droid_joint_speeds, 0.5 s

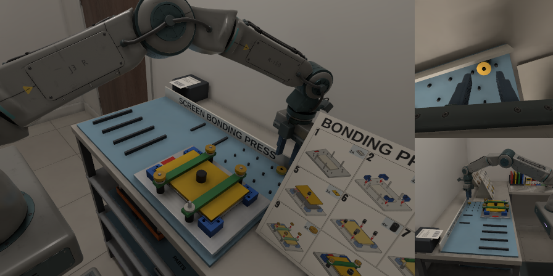R joints 12 62 -24 55 24 67 -18, 689 -257 894, 0 0 -100, -26 -96 0, 40. Torso joints 528. Base. Camera 121 -455 1323, 62 54 -58, 69 -72 7

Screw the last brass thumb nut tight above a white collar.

[-0.02, 0.07, -0.05, 0.04, 0.09, -0.10, 0.01, 0.63, 0.003, 0.000, 0.000, 0.000]
